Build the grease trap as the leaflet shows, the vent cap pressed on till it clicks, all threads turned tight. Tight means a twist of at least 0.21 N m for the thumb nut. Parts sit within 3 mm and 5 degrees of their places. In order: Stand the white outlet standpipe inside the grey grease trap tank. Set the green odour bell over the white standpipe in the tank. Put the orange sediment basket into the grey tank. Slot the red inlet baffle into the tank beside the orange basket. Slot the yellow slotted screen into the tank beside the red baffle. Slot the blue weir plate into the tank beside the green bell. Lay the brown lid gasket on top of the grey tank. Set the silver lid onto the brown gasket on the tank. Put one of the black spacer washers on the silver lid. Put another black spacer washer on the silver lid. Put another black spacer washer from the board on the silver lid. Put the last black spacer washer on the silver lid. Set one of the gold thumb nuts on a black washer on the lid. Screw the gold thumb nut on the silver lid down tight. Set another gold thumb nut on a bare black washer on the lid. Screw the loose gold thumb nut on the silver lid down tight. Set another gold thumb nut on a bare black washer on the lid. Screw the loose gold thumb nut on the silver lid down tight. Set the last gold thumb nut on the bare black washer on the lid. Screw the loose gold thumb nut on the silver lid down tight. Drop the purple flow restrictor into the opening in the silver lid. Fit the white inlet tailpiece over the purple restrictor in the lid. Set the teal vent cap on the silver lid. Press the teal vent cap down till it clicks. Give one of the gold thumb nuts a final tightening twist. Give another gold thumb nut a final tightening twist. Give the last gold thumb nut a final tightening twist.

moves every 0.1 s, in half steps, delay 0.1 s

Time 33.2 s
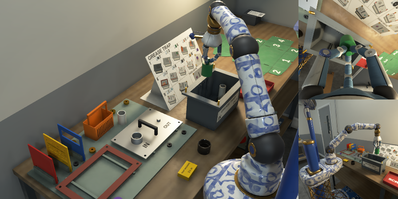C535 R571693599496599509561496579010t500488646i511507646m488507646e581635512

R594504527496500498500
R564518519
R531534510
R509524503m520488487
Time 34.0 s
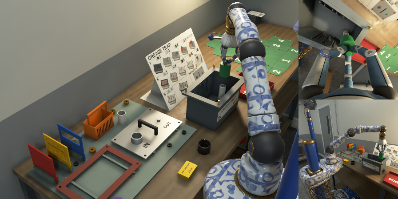C535 R591699605497600506561497579010t500488646i511507646m488507646e590642520

R499524498
R500548497503500500500
R500564497
R500570497503500500500t500518490i479487485m523487484
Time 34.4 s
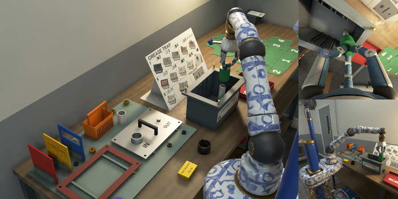C535 R591706605496600507561496579010t500488646i511507646m488507646e589641519

R500572500t500520488i476486483m525486481
R500568500t500522487i474484481m527484479
R500554500
R500538500
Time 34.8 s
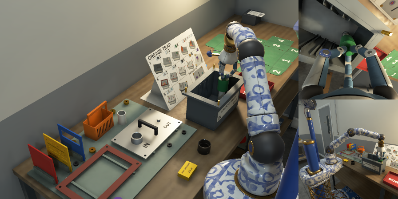C535 R591721604496600508561496579009t500488646i511506646m488507646e589642519

R499520498t500519488i476486483m524486482
Rt500515492i481489488m520488487
hold
hold
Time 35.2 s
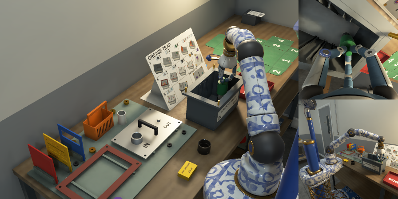C535 R591725604496600508561496579009t500488646i511507646m488507646e588643520

hold
R503502500
R503508500
R503510500498500501500
R500510500
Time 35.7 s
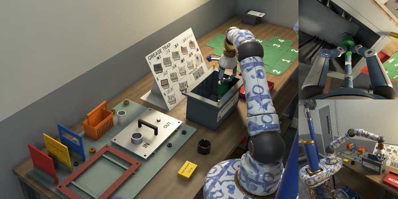C535 R591726604496600508561496579010t500488646i511507646m488507646e589643520

R500510500
R500510500
R500510500
R500510500
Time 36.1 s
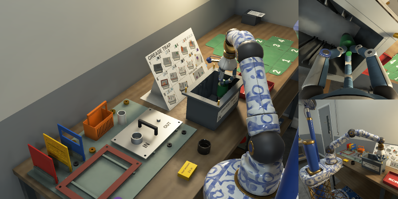C535 R591728604496600508561497579010t500488646i511507646m488507646e589644521

R500510500
R500510500
R500500500
Rt500518490i479487486m523487484
hold
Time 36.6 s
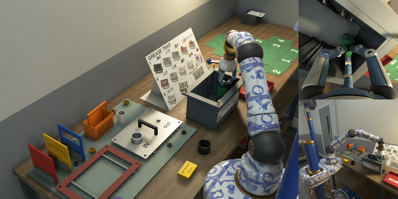C535 R591730604496600508561497579010t500488646i511507646m488507646e589645521

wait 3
Rt500517491i480488487m522487485
Rt500508496i490494495m511494494
Rt500499500i499500500m501500500
Ri501500500m499500500
Rt500499500i501501500m499501500
Rt500499499i501501499m499501499
Rt500497499i502501499m498502499
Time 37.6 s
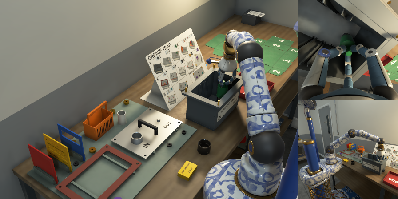C535 R591730604496600508561497579014t500486647i513508647m486508646e589645521

Rt500496500i503502500m497502500
hold
Rm499500501
Rt500499500
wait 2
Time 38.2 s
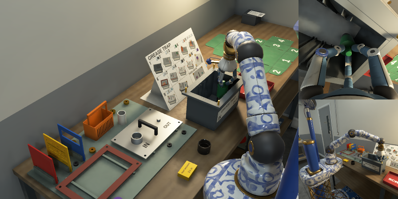C535 R591730604496600507561497579021t500481646i516509646m484509647e589645521

R500474500t500496500i503502500m497502500
R500450500t500491500i508505500m492505500
R500434497
R496432498
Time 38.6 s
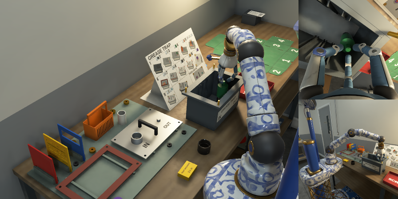C535 R591723604496600508561496579032t500475646i521512646m479512647e589643521

R473440489501492502500
R446450479503484500500
R422466472504476502500
R404482467504470502500
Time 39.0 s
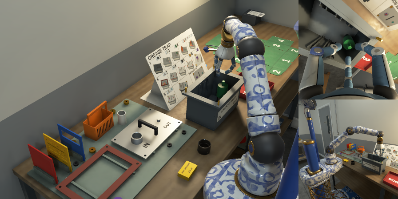C535 R583711601495599509554495584039t500472646i524514646m476514647e587638516

R400490465506468501500
R396490463506468501500
R398490462505468504500
R399490463505468504500
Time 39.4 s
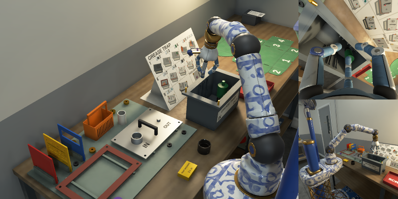C535 R561708594491599511533492594040t500472646i524514646m476514647e580631509

R400490465504468502500
R399492463506468501500
R399494463507470503500
R399494463507470503500
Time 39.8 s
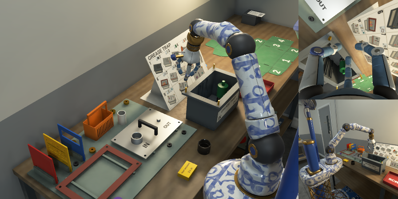C535 R539707586487598513510488599040t500472646i524514646m476514647e574628503

R399498463508468501500
R399500463508468501500
R397500464508468501500
R400500465508470501500
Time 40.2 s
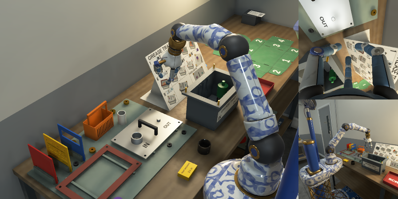C535 R517706578483597515486482597040t500472646i524514646m476514647e568628500

R400500465508470501500
R399500463508470501500
R399504463510470500500
R399506463510470500500
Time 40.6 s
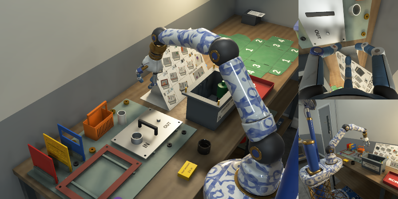C535 R495706570479596517465476591040t500472646i524514646m476514647e560630498

R399508463510470500500
R400510465510470500500
R401510467513470501500
R397510464513468501500
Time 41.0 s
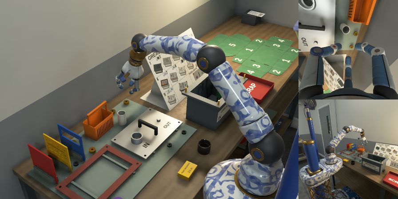C535 R473708563475595519445470578040t500472646i524514646m476514647e550637498

R399510463510470500500
R400512465510470500500
R403514465513470501500
R409518468511474502500
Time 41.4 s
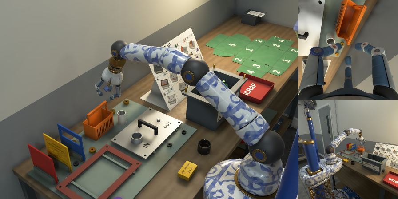C535 R451711555471594520429465561040t500472646i524514646m476514647e538648497

R440530481506484501500
R475540496503494500500
R494526502
R500508500
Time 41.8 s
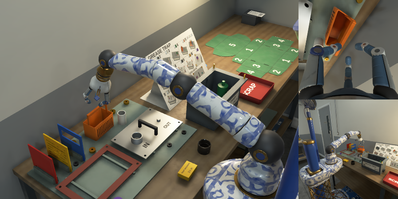C535 R440718552470593521423463552040t500472646i524514646m476514647e528662496

hold
hold
hold
hold
R500514497500498500500
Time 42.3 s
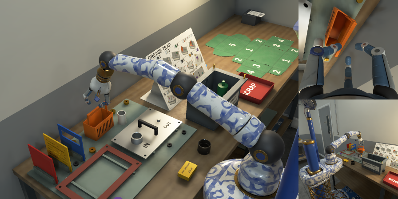C535 R440718552469593521423463552040t500472646i524514646m476514647e529661496

R500528497
R500532497
R502528499
R502524499
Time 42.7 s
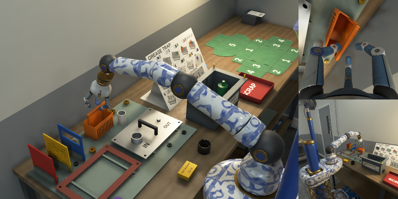C535 R440723551469593521423463551040t500472646i524514646m476514647e529661496

R500520500
hold
hold
R500500500
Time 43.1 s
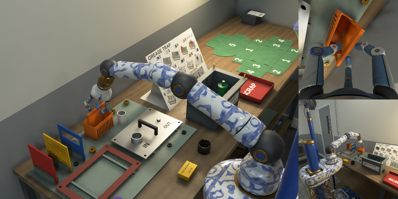C535 R440727551469593521423463551040t500472646i524514646m476514647e529661496

hold
Rt500502500i498498500m503498500
Rt500504500i496497500m504497500
Rm504497500
Rt500504501i496498500m505497500
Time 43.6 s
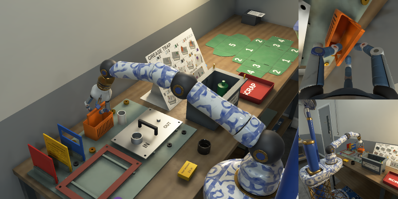C535 R440727551469593521423463551034t500475646i522512646m479512647e529661496

Rt500504501i496498500m505497500
Rt500504500i496498500m505497500
Rt500506500i496498500m505497500
Rt500506500i496498500m505497500
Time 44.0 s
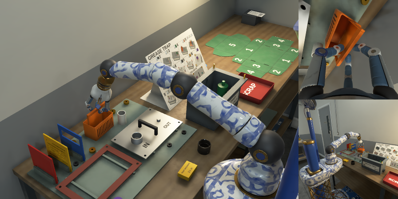C535 R440727551469593521423463551023t500480647i517510647m484509647e529661496

Rt500505500i496498500m505497500
Rt500500499i496497500m506497499
Ri495497500m506496499
Ri495496500m506496499
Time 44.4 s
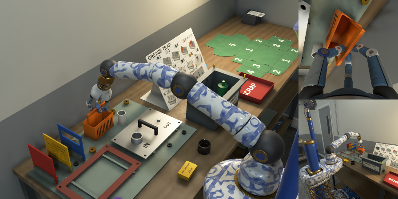C535 R440727551469593521423463551015t500482647i514508647m488508648e529661496

Ri495496499m506496499
Ri494496499m506496499
Rt500501500i494496499
Ri494496499
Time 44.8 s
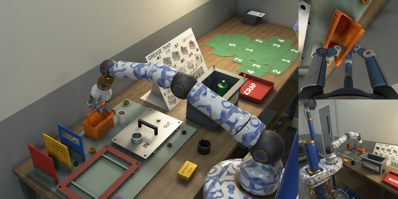C535 R440727551469593521423463551010t500481647i509506648m493505648e529661496

Rt500505498i493495496m508495495
Rt500514494i484490488m518489487
Rt500522489i475485479m526484478
Rt500523487i474484477m528483476
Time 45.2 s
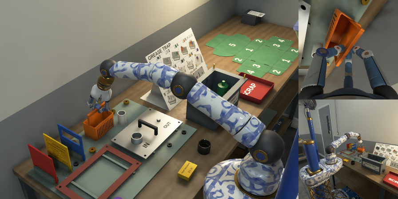C535 R440727551469593521423463551005t500482646i506504647m495504647e529661496

hold
hold
R511496495498500497500
R521494488493500490500
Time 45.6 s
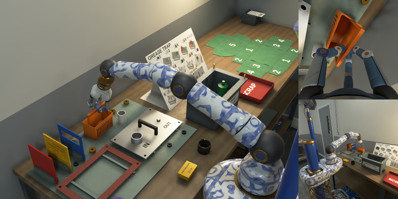C535 R440727551469593521422463551004t500483646i506504646m495504647e529661496

R525494483492500489500
R523492484492500489500
R520478486493500490500
R513464491495500493500t500522488i475485479
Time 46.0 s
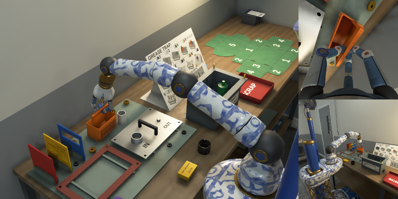C535 R445726547477596515420473553003t500483646i506503646m495503646e529660496

R510448490
R512432486
R520418479
R525404470
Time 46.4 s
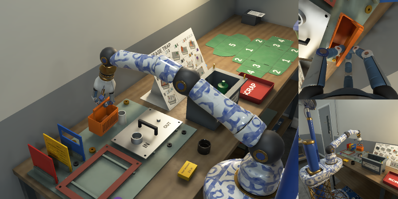C535 R448713545479597514419475553003t500483646i506503646m496503646e531656494

R528398466
R528396466
R528396466
R530398467499498498500
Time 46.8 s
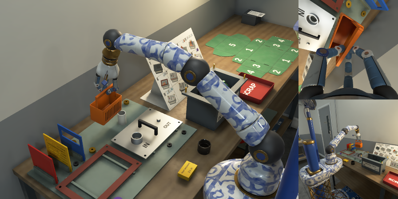C535 R454691538479597514419474553003t500483646i506503646m496503646e536643489

R541404471499494498500
R555412481500488497500
R577438498501476494500
R592468514500468493500
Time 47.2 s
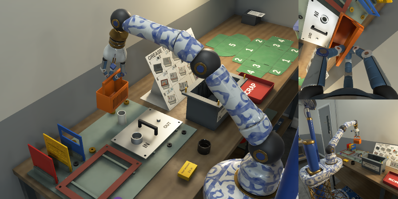C535 R464672533479597513416475547003t500483646i506503646m496503646e543633485

R596486523500464493500
R596494526501462492500
R594500527501462492500
R595500529501462492500
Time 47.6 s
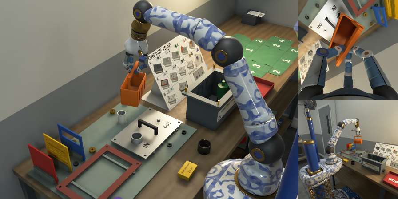C535 R484669537481598508405479522003t500482646i506503646m496503646e559623484

R595500529501464492500
R594500527501462494500
R594498527501462494500
R595498529501462494500
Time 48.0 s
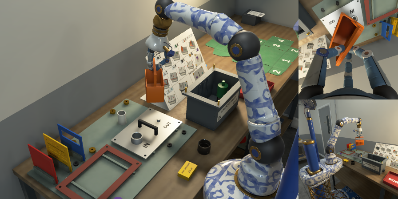C535 R505670543483598504402483495003t500482646i506503646m496503646e571617483

R595500529500462493500
R593500528500462493500
R594500527501462494500
R594500527499462496500
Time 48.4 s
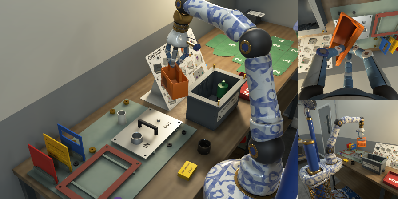C535 R526670549486599500407487467003t500482646i506503646m496503646e579615482

R594498527499462496500
R594498530499462498500
R593500528499462498500
R594502527499462496500
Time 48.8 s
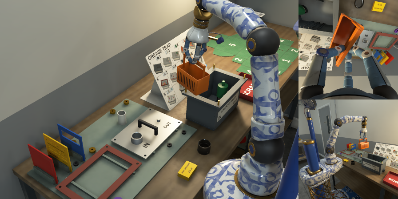C535 R546670555488599495419487442003t500482646i506503646m496503646e585614483

R592504531499462496500e529508524
R584512537499464498500
R555536554499476498500
R519558562499488498500
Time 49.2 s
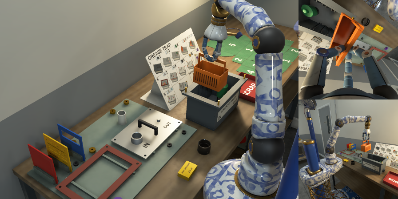C535 R565672563491599491437487423003t500482646i506503646m496503646e591616488

R500564549
R497554524
R498530504
hold
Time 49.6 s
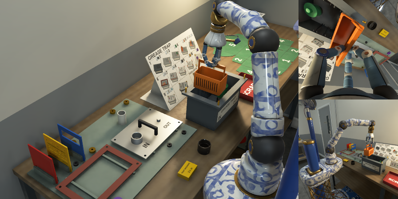C535 R566685571491599490440487421003t500482646i506503646m496503646e591622498

hold
hold
hold
hold
